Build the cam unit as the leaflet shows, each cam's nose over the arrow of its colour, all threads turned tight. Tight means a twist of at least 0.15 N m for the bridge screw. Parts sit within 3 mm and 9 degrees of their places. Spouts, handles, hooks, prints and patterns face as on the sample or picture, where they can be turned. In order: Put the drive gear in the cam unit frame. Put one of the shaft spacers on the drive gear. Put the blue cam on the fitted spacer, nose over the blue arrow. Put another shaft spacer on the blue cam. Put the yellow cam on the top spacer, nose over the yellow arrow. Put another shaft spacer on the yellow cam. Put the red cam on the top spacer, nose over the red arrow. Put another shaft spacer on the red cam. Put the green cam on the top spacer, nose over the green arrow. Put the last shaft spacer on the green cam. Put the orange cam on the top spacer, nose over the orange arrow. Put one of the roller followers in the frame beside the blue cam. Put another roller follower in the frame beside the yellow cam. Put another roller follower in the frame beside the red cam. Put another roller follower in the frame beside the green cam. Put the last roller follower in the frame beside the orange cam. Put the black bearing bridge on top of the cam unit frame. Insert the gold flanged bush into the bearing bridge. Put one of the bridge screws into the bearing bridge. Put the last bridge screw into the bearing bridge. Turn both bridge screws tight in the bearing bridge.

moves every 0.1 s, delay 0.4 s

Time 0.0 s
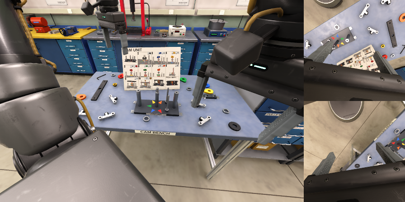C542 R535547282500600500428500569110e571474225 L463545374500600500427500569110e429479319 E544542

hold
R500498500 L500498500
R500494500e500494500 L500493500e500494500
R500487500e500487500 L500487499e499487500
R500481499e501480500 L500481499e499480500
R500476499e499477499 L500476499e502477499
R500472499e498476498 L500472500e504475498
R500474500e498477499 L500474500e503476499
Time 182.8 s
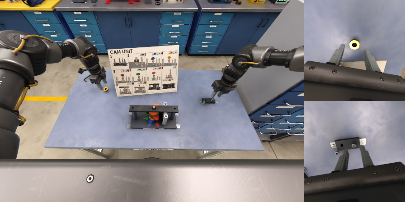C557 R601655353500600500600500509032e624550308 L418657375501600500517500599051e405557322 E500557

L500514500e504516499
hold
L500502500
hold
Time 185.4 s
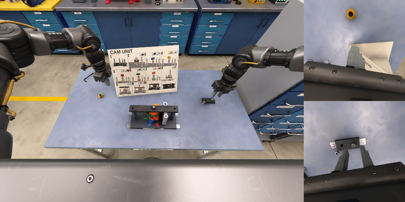C557 R601655353500600500600500509032e624550308 L432643366500600500519500598000e400548321 E500557

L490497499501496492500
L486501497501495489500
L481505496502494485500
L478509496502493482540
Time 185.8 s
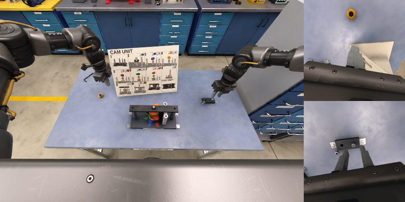C557 R601655353500600500600500509032e624550308 L432642366500600500519500598000e399548320 E500557

L478512496501492481540
L479514497500492480540
L481517497500492480540
L483518497500492481500
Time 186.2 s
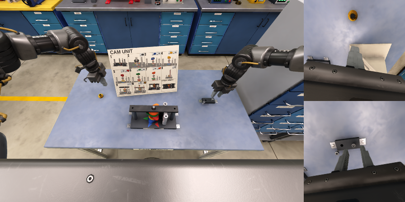C557 R601655353500600500600500509032e624550308 L427643365515599502512496599000e387550315 E500557

L485520497499493481500
L488521497498493481500
L492521499499494483500
L496518500499495486500
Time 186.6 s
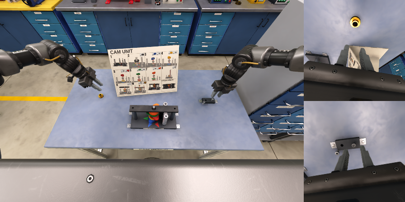C557 R601655353500600500600500509032e624550308 L418648364541591506499494600036e374559304 E500557

L499513500499496490500
L500508499499498493500
L500504499
hold
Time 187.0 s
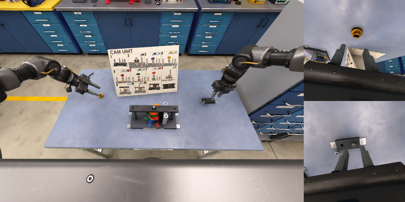C557 R601655353500600500600500509032e624550308 L413657363562578509489497599048e371570299 E500557

hold
hold
L501503501
L502506501
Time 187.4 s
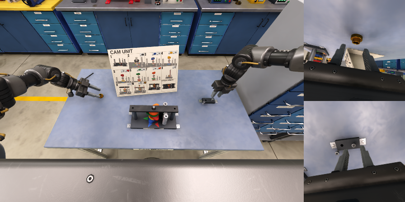C557 R601655353500600500600500509032e624550308 L413661362570571511485500599048e372576298 E500557

L502511500
L501514500
L501513500
L501510500
hold
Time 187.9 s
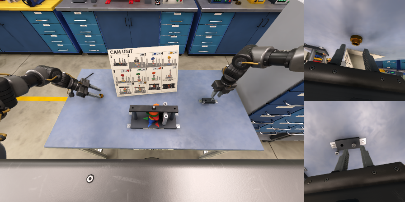C557 R601655353500600500600500509032e624550308 L413662363570571510485500599048e373577299 E500557

hold
L500500500
L500500500500499500460
L500500500500499500460
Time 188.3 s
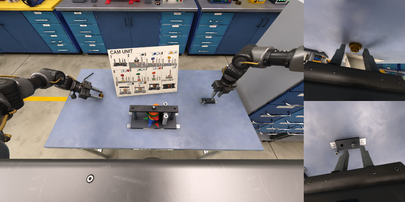C557 R601655353500600500600500509032e624550308 L414667363570571510485500599048e375580300 E500557

L500500500500500500460
L500500500500500500466
hold
hold
L500500500500501501500
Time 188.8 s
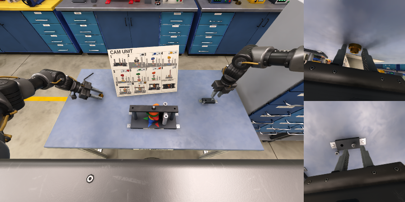C557 R601655353500600500600500509032e624550308 L414668363570571511484500599034e375580300 E500557

L500499500500502502500
L500498500500505505500
L501497499499507508500
L501496499499510512500
L501495499499512515500
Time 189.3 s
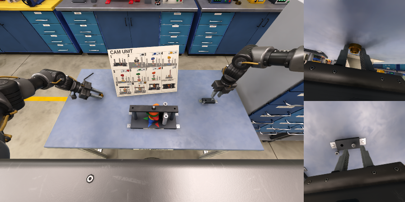C557 R601655353500600500600500509032e624550308 L414668363570571511485500599031e376580300 E500557

L501495499500513516500
L501496499501513516500
L501498499501513516500
L500499499502513516500
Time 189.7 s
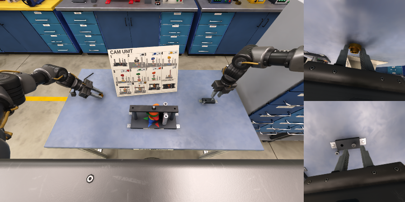C557 R601655353500600500600500509032e624550308 L414667362562578504494500600031e378576304 E500557

L500499499503513516500e513483512
L500499499504513516500
L500499498504513516500
L501499498505514515500
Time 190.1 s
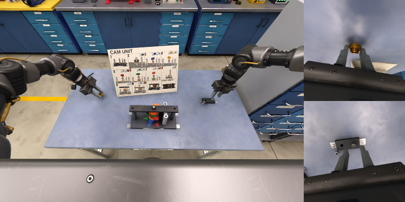C557 R601655353500600500600500509032e624550308 L414665362543590495512500599031e384568310 E500557

L500499498506513515500
L500499499506513514500e506494503
L499499499507513514500
L499500499508513514500
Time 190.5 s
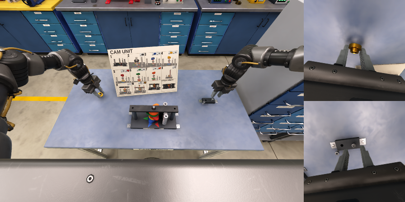C557 R601655353500600500600500509032e624550308 L414665362521598494531500595031e389562315 E500557

L499500498509513514500e502499501
L500500499509513513500
L500500499509513512500
L499500499510513512500e502503501
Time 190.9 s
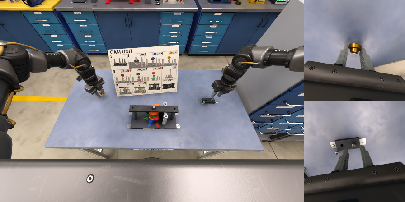C557 R601655353500600500600500509032e624550308 L414665361500600500548500588031e392559316 E500557

L499500499511513512500e497507498
L499500499512513511500
L499501500512513511500e497508498
L498503499512513510500e494514495
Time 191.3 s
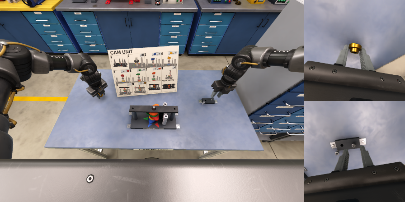C557 R601655353500600500600500509032e624550308 L414666361483597515564500577031e393559317 E500557

L499503500512513509500e491516493
L499503500511511507500
L499503500509509506500e490514492
L499503499506506504500
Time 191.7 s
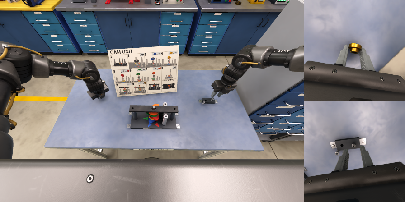C557 R601655353500600500600500509032e624550308 L413665361472590534577500564031e392561316 E500557

L499501500504503502519
Le497504497
hold
hold
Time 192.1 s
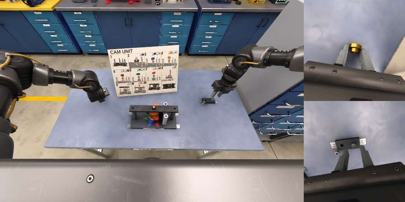C557 R601655353500600500600500509032e624550308 L413666361469580552586500551031e389567314 E500557

hold
hold
L500500499499500499500
L501499499496500498500
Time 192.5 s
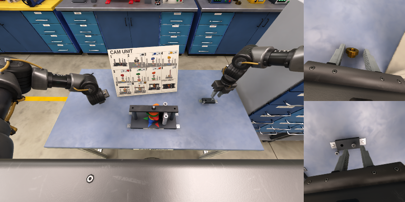C557 R601655353500600500600500509032e624550308 L413667361469578555587500548050e387569312 E500557

L501497498492500496500
L501495497487500493500
L501494497484500491500
L502493496482500490500
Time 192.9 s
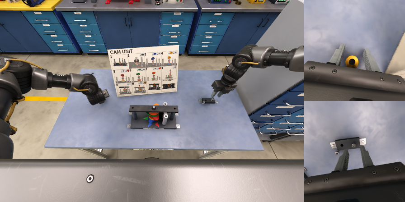C557 R601655353500600500600500509032e624550308 L413667361470578555587500548050e387569312 E500557

L503492496482500490500
L503492495481500490500
L503492495482500490500
L502492495482500490500
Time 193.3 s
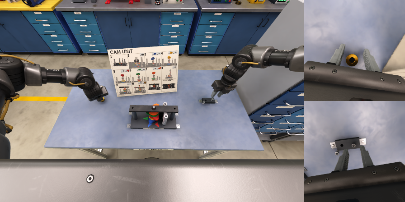C557 R601655353500600500600500509032e624550308 L413665360477588541587500548050e384565311 E500557

L502493496485500492500
L502494497489500494500
L502497498493500496500
hold
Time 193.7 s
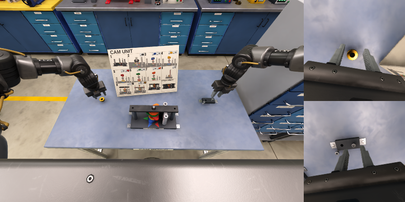C557 R601655353500600500600500509032e624550308 L414662358490598517588500548050e383560311 E500557

L500500500
hold
hold
L501501498500498500500
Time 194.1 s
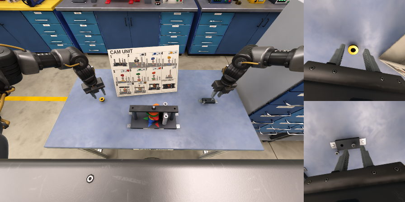C557 R601655353500600500600500509032e624550308 L415660357500600501588500548050e385559313 E500557

L502504495500495500500
L503510493500492500500
L503515492501492500500e500509500
L502516495500495500500
L500512498500498500500
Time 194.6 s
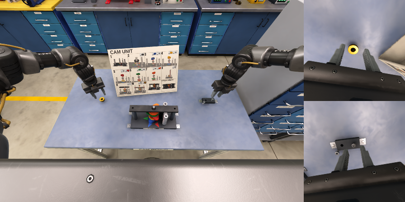C557 R601655353500600500600500509032e624550308 L415660356500600500587500549050e386560313 E500557

L500506500
hold
hold
L500500499500500500469
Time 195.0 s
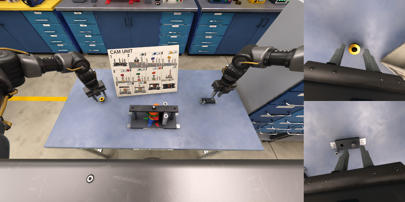C557 R601655353500600500600500509032e624550308 L416665354500600500582500557050e386562313 E500557

hold
hold
hold
hold
hold
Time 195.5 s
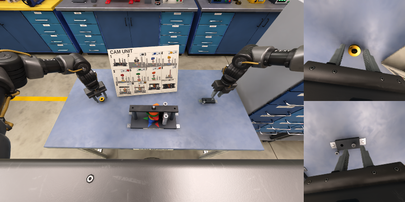C557 R601655353500600500600500509032e624550308 L416667354500600500582500558050e386563313 E500557

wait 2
L500493500
L501484500
L506470498
L513459494500501500500
L524455490
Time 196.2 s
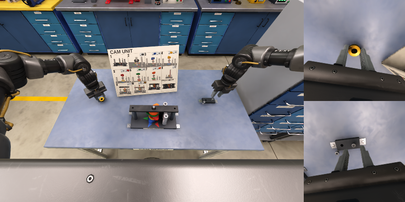C557 R601655353500600500600500509032e624550308 L416667354500600500582500558031e386564313 E500557

L534456486500502500500
Re501500500 L542461483e514474509
L546466481499502500500e521469512
L549472480e528473514
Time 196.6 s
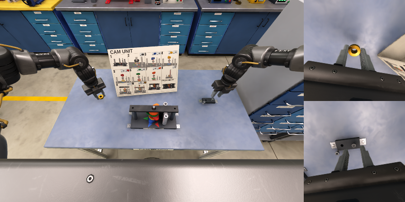C557 R601655353500600500600500509032e624550308 L419656353500600501582500557031e384557312 E500557

L551476479499502500500e531475514
L552479478e537476514
L552480478500502500500e538478513
L553483477
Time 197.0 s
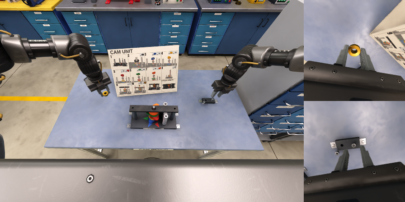C557 R601655353500600500600500509032e624550308 L435640346500600501583500555031e389546315 E500557

L554485477500502500500e546484511
L554488477e551482509
L555488478499502500500e553483506
L555491477e552490504
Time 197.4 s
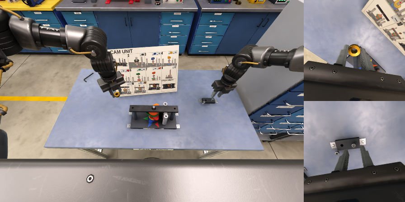C557 R601655353500600500600500509032e624550308 L455631338500600501585500553031e403537321 E500557

L554493477500502499500
L550496479
L543500482500501500500
L530503487
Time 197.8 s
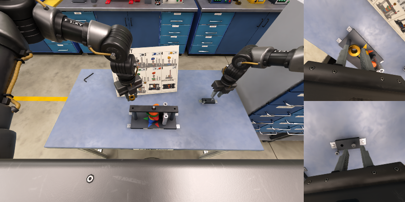C557 R601655353500600500600500509032e624550308 L478626329499600501586500551031e423530325 E500557

L517504493
L507503497
hold
hold
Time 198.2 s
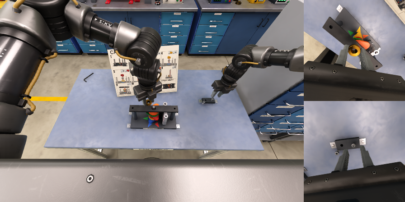C557 R601655353500600500600500509032e624550308 L498624320499600500587500550031e443529325 E500557

hold
hold
L500502501
L500505502500501500500
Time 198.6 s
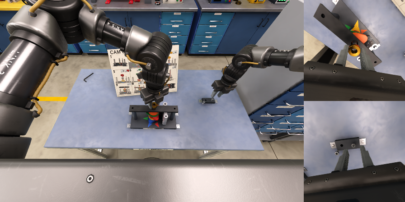C557 R601655353500600500600500509032e624550308 L503625318499600500587500550031e448531325 E500557

L499510501
L499512501
L500511500
L500508500
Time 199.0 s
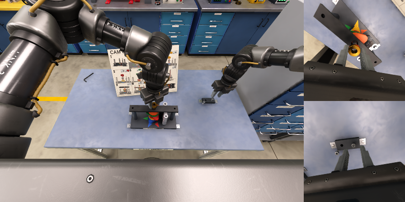C557 R601655353500600500600500509032e624550308 L503625318499600500587500550031e448531325 E500557

L500505500
L499503501
L498501500
L498501498
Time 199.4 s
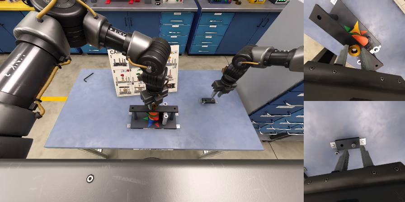C557 R601655353500600500600500509032e624550308 L503630319499600500587500549031e449534325 E500557

L500501497
L502502497
L503502499
L503502501
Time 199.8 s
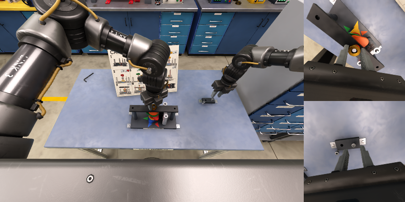C557 R601655353500600500600500509032e624550308 L503631319500600500587500549031e448536326 E500557

L501502501
L499502501
hold
L499502499
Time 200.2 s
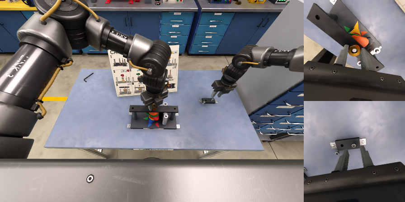C557 R601655353500600500600500509032e624550308 L503631319499600501587500549031e449535325 E500557

hold
hold
L500503499499500500510
L500503499499500500509
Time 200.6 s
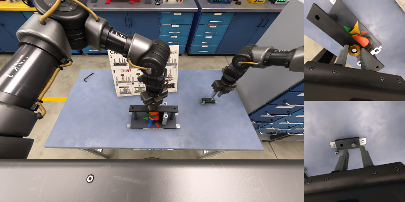C557 R601655353500600500600500509032e624550308 L503631319499600500587500549031e448536326 E500557

hold
hold
L500499500
L500495500
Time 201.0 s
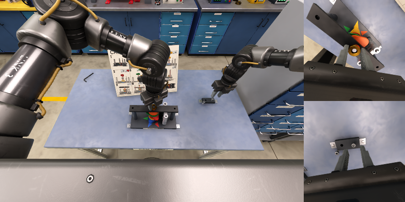C557 R601655353500600500600500509032e624550308 L503631319500600501587500549031e448536326 E500557

L500492500
L500491500
L500491500
hold
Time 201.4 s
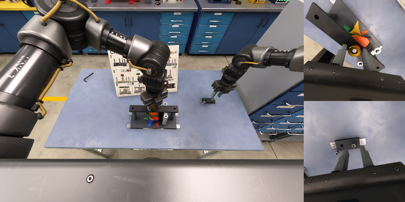C557 R601655353500600500600500509032e624550307 L503631318500600500587500549040e448536325 E500557

L499498500
hold
L499500500500500500478
hold
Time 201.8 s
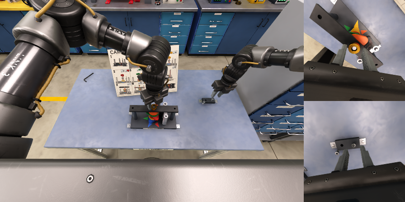C557 R601655353500600500600500509032e624550308 L503628319500600500587500549040e448534325 E500557

L500500500
hold
hold
hold
hold
